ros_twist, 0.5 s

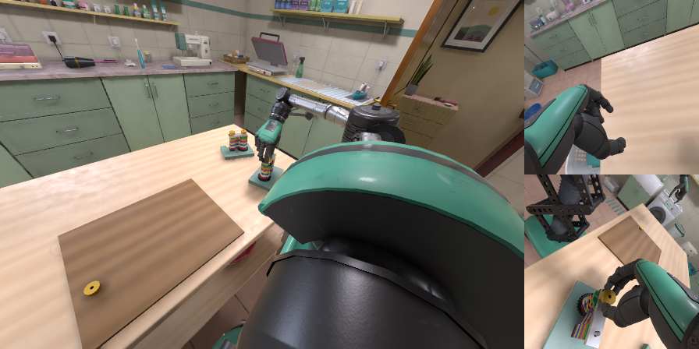R 318 -595 922, 0 0 -100, 4 100 0, 19, tips 15 31 123, 24 65 125, 6 65 124, -10 40 62, -21 39 56. L 550 303 1000, 0 -26 -97, -100 0 0, 31, tips 15 -15 124, 15 -79 125, 6 -44 74, -10 -40 66, -21 -39 60. Base. Head -61 36. Camera 104 -77 1294, 31 -71 -63, -87 -49 12

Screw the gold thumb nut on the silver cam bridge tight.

right_twist: {linear: {x: 0.000, y: 0.001, z: -0.002}, angular: {x: 0.01, y: 0.01, z: -2.04}}
right_gripper: {position: 0.004}
right_thumb: {thumb_x: 0.000, thumb_y: 0.000, thumb_z: 0.000}
right_index: {index_x: -0.001, index_y: -0.002, index_z: -0.001}
right_middle: {middle_x: 0.000, middle_y: 0.000, middle_z: 0.000}
right_ring: {ring_x: 0.000, ring_y: 0.002, ring_z: -0.008}
right_little: {little_x: -0.001, little_y: 0.001, little_z: -0.005}
left_twist: {linear: {x: 0.000, y: 0.000, z: 0.000}, angular: {x: 0.00, y: 0.00, z: 0.00}}
left_gripper: {position: 0.031}
left_thumb: {thumb_x: 0.000, thumb_y: 0.000, thumb_z: 0.000}
left_index: {index_x: 0.000, index_y: 0.000, index_z: 0.000}
left_middle: {middle_x: 0.000, middle_y: 0.000, middle_z: 0.000}
left_ring: {ring_x: 0.000, ring_y: 0.000, ring_z: 0.000}
left_little: {little_x: 0.000, little_y: 0.000, little_z: 0.000}
cmd_vel: {linear: {x: 0.000, y: 0.000}, angular: {z: 0.000}}
head: {pan: 0.00, tilt: 0.00}
